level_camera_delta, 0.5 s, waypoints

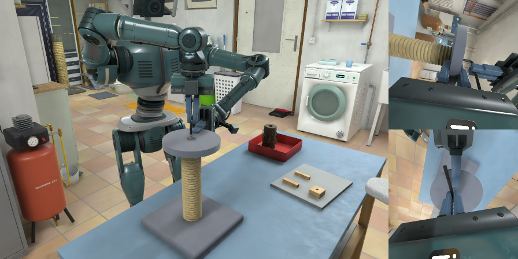R -8 257 750, -3 100 0, 99 3 -11, 5. L 3 315 764, -34 0 -94, 0 -100 0, 18. Base. Camera 587, 0 36 93, 100 1 0

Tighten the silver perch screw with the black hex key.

R500500500500500500495 L499500500500499500512 B500500500
